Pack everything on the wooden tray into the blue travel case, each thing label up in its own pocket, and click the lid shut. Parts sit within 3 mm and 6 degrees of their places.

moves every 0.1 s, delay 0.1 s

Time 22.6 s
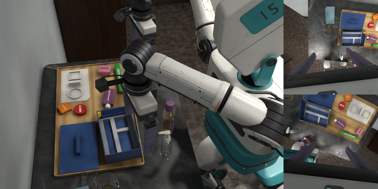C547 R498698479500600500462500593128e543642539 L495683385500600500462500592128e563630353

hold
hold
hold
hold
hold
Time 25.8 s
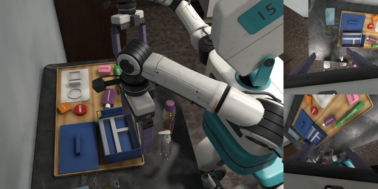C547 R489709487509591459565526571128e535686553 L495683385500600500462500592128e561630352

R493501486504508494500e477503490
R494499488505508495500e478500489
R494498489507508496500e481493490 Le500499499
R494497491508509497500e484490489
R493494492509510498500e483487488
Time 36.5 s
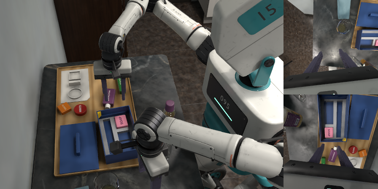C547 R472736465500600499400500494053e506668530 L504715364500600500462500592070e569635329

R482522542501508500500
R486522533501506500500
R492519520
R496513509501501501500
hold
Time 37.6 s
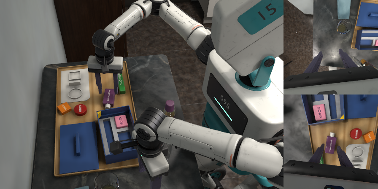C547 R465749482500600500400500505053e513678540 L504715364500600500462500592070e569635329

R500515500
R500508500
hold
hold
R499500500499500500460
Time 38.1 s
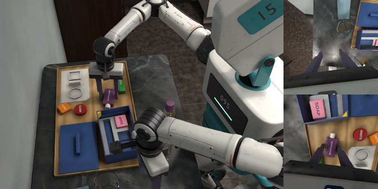C547 R465756482500600500400500505053e513680539 L504715364500600500462500592070e569634329

R499500500499500500460
R500500500500501500460
hold
R500500500500500500490
R500500500500499500490
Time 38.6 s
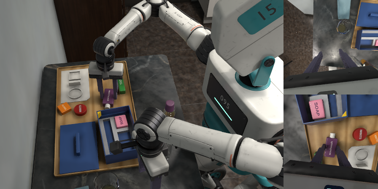C547 R464756482500600500400500506045e513680540 L504715364500600500462500592070e569635329

R500498500500499500490
R500491500500495500500
R500482499500489500500
R501475498501480500500
R502471496501472500500
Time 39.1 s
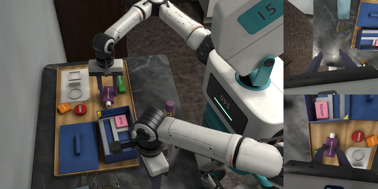C547 R464750482500600500400500493045e513680540 L504715364500600500462500592070e569635329

R503472493500469500500
R503475490500468500500
R504478487500468500500
R505482485500468500500
R506487483500467499500
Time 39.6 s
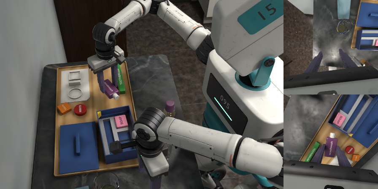C547 R466736477499600500422499437045e511676538 L504715364500600500462500592070e569635329

R507491481500467499500
R507494480500467500500
R507497480500468500500e492491489
R507499479500468500500
R507500479499467500500
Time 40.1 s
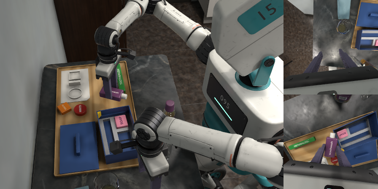C547 R470732466500600500475500403045e507672532 L504714364500600500462500592070e569634329

R507501480499467500500
R507501480500468500500
R507501480500468500500
R507501480499468500500e492495486
R507501480499467500500e493493486
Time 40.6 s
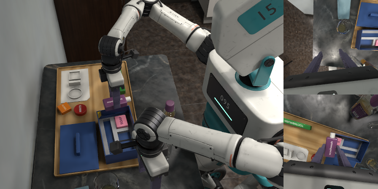C547 R474733455500600500537500407045e502670525 L504715364500600500462500592070e569634329

R507501479500467500500
R507501479500468500500
R507501479500468500500
R507501478499467500500
R508501477499467500500
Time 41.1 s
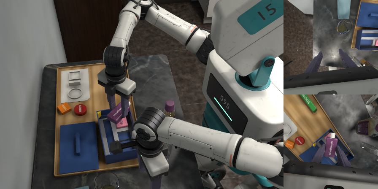C547 R478734443500600500585500448045e497668517 L504715364500600500462500592070e569635329

R509501476500468500500
R509502474500468500500e491496477
R509504473500469500500
R509506474500471500500
R507509480499479500500
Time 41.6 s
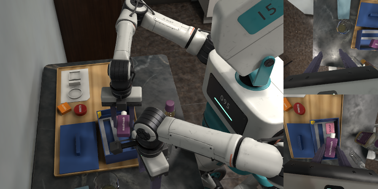C547 R483735429500600500600500507045e491667505 L504715364500600500462500592070e569634329

R504510487499488500500
R502507494500495500500
hold
R500499500500500500500
hold
R500501500
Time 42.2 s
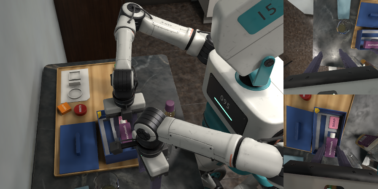C547 R485739424500600500597500524045e489668499 L504715364500600500462500592070e569634329

R500509500
R500518500
R500524500
R500524500
R500520500
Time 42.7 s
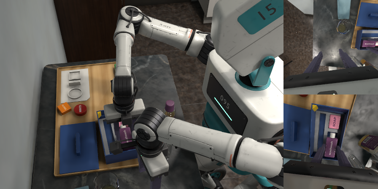C547 R485747424500600500597500523045e488671498 L504715364500600500462500592070e569634329

R500515500
R500512500
R500510500e500500501
R500506500
hold
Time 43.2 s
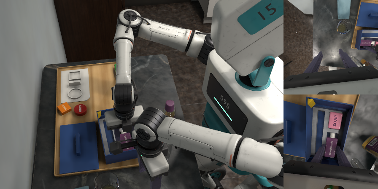C547 R484755424500600500597500523045e487675498 L504715364500600500462500592070e569635329

hold
R500500500499500500510
R500500500499500500507
hold
hold
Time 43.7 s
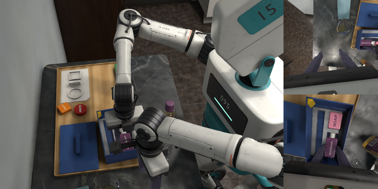C547 R484755424500600500597500523051e487675498 L504715364500600500462500592070e569635329

R500498500
R500487500
R500473502
R499459508
R498452517
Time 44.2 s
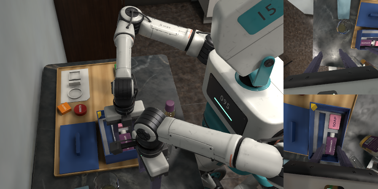C547 R484746424500600499597500523052e488672499 L504715364500600500462500592070e569635329

R496461534501501500500
R495477550
R493494559e524508552
R492506562501501499500
R493510562
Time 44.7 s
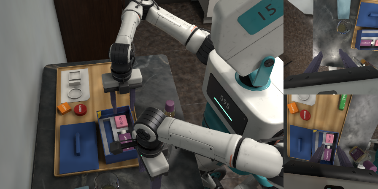C547 R482732449499600499597501522052e497670519 L504715364500600500462500592070e569635329

R493511562501501500500
R493511562
R493511562501501500500
R493511562
R493511562501501500500
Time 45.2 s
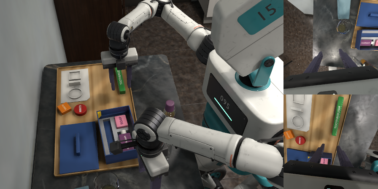C547 R478738483500600499598501521052e517683543 L504715364500600500462500592070e569635329

R493513560
R493514555
R495516540502501500500
R497516524
R498510511
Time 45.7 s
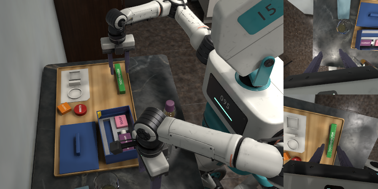C547 R475746510500600499598500519052e535692553 L504715364500600500462500592070e569635329

hold
R499501500
hold
R500502500
R500510500
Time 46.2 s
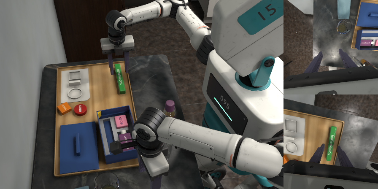C547 R474747511500600500598500519052e536692553 L504715364500600500462500592070e569635329

R500519499
R500520499
R500515500e502504500
R500508500
hold
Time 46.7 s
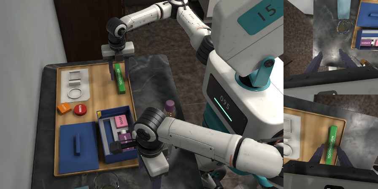C547 R474756511500600500598500519052e536693553 L504715364500600500462500592070e569635329

hold
hold
R500500500500501500460
R500500500500501500460
R500500500500500500460
R500500500500500500460
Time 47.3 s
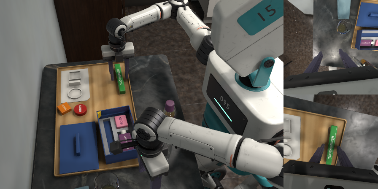C547 R474756511500600500598500518046e536694553 L504715364500600500462500592070e569635329

R500500500500500500474
hold
R500493500
R500481499
R499469490
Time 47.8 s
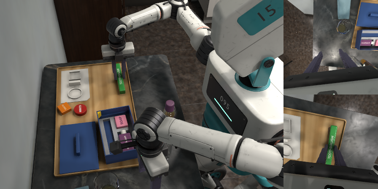C547 R474755511500600500598500518025e536693553 L504715364500600500462500592070e569635329

R499460476500499500500
R498464461
R496478449500499499500e464480481
R496491441e462475477
R496496438499499500500
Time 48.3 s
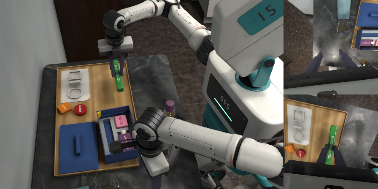C547 R473738495500600501598500520025e524687548 L504714364500600500462500592070e569635329

R496497438499498500500
R495498438
R495498438499499500500
R496498438499499501500
R496499439498499501500e473485453
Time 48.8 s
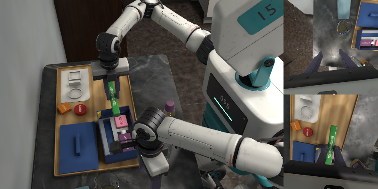C547 R471736461500600501598499522025e502675528 L504715364500600500462500592070e569635329

R495501440
R496504450499499500500
R497510467
R498510483
R499505494
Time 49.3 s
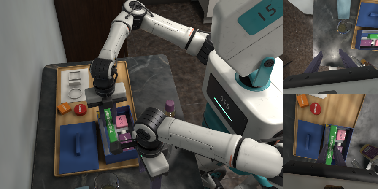C547 R469737433500600501597499524025e490670504 L504715364500600500462500592070e569635329

hold
hold
R499509500
R499518500
R500524501
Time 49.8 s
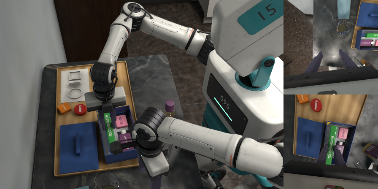C547 R469740431500600500597500524025e490671503 L504715364500600500462500592070e569635329

R500525501
R500520500
R500515499
R500512500
R500511500
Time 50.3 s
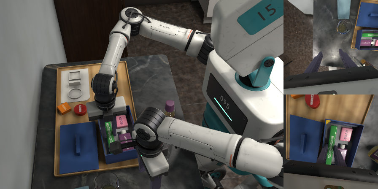C547 R469752431500600500597500524025e489676503 L504715364500600500462500592070e569635329

R500506500
hold
hold
R500500500500500500510
R500500500500500500508
hold
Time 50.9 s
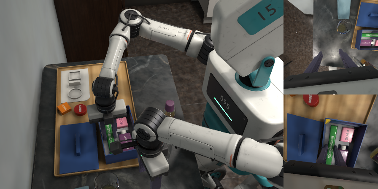C547 R469755431500600500597500524025e488678503 L504715364500600500462500592070e569635329

hold
R500494500
R500483500e502490501
R500469501500501500500e504484503
R499456502500503500500e505481502
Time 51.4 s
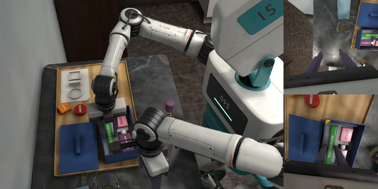C547 R469751431500600500597500524033e489676503 L504715364500600500462500592070e569635329

R492461513500509500500
R481480531500518500500
R473497545500525499500
R471504549500530500500
R472505546500532500500
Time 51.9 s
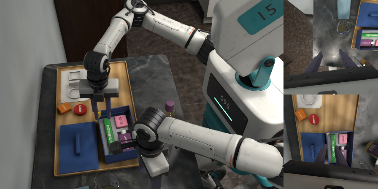C547 R461737443500600499600500498033e493671512 L504715364500600500462500592070e569635329

R473505544501532500500e510503519
R474506543501531500500
R475505542500531501500
R475506543501532500500
R474505543501532500500
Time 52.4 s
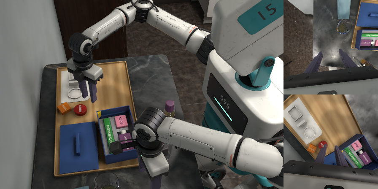C547 R447740468500600499580499441033e499675523 L504715364500600500462500592070e569635329

R473505544501531500500
R472506547500531501500
R472506547500529501500
R472506545501525500500e497500494
R478509534501518500500
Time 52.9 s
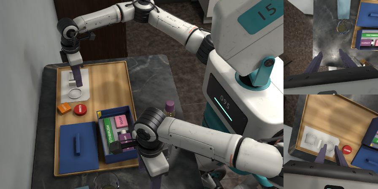C547 R432743494500600499532499405033e500678525 L504715364500600500462500592070e569635329

R488513518501509501500
R495513506
R498506501
hold
hold
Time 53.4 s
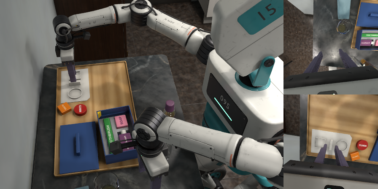C547 R425748504500600500515500401033e498679523 L504715364500600500462500592070e569635329

R500500500
R500506500
R500515500
R501520499
R500517499
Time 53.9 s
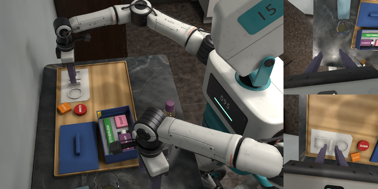C547 R425751504500600500516500401033e498680523 L504715364500600500462500592070e569635329

R500511500
R500505500
hold
R500500500500501500500
hold
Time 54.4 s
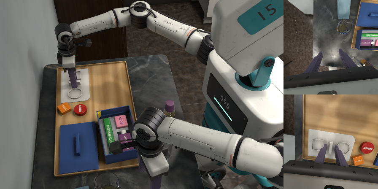C547 R425757503500600500516500401033e498682523 L504715364500600500462500592070e569635329

hold
R500500500500500500467
hold
hold
hold
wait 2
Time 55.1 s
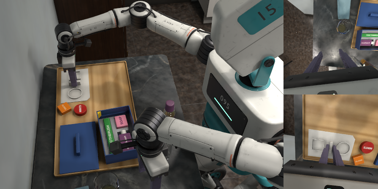C547 R425757503500600500515500401011e497682523 L504715364500600500462500592070e569635329

R500493500
R500480500
R502468497500493500500
R506461492500481500500
R512465484500471499500
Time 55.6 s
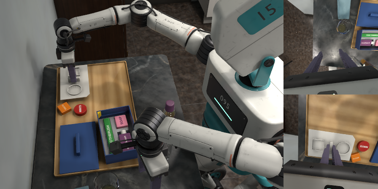C547 R426749503500600500519500402011e498680524 L504715364500600500462500592070e569635329

R518478476500467499500
R521490472500466499500
R521496473500466498500e503494502
R520498473500466498500
R519499474500466499500
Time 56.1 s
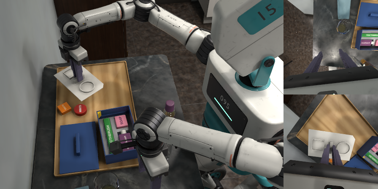C547 R435738490501600501573500431011e500676526 L504715364500600500462500592070e569635329

R518499476500466499500
R518498476500466499500
R518498476500466499500
R517498477501466499500
R517498477501466499500
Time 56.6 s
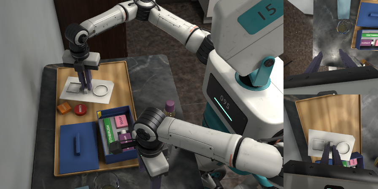C547 R445737476501600502600499491011e500675525 L504715364500600500462500592070e569635329

R517499477501466499500
R516499477501466499500e497496494
R516499477501466499500e497494493
R517498477500466499500e496495492
R518497476500466500500
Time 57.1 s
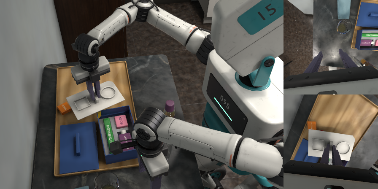C547 R455736464499600505584498555011e498673522 L504715364500600500462500592070e569635329

R518498475501466500500
R518499474501466500500
R519498473500466500500
R520498472500466500500
R521498470500467500500e493495483
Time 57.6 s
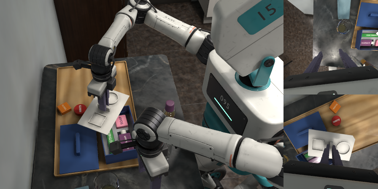C547 R465735449495600505532497595011e495672516 L504715364500600500462500592070e569635329

R522499468501467500500e493492481
R520503472500473501500
R513510482500483500500
R506511491500492500500
R502505497499497500500
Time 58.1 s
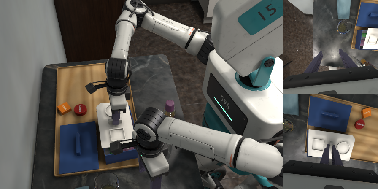C547 R475737435493600503479495598011e491670507 L504715364500600500462500592070e569635329

hold
R500499500
hold
R500502500
R501506499
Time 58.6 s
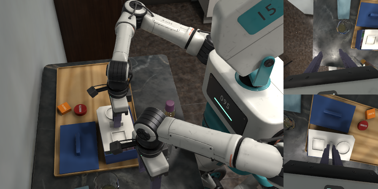C547 R476738434493600502476496597011e491671507 L504715364500600500462500592070e569635329

R502507498
R504503497
R504501497500501499500
R502503499499500497500
R500506500498500495500
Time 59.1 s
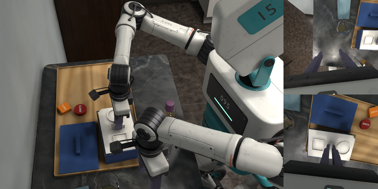C547 R477741433494600502477496597011e490672506 L504715364500600500462500592070e569635329

R499507500498500495500
R499509500499500496500
R500511500
R500512500
R499511500
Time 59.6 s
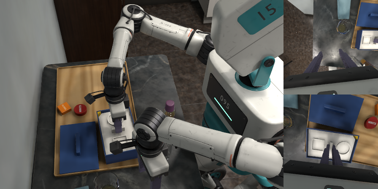C547 R477746433501600500477500597011e490675507 L504715364500600500462500592070e569635329

R499508500
hold
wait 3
R500501501500500500540
R500501501500500500540
R500501500500500500540
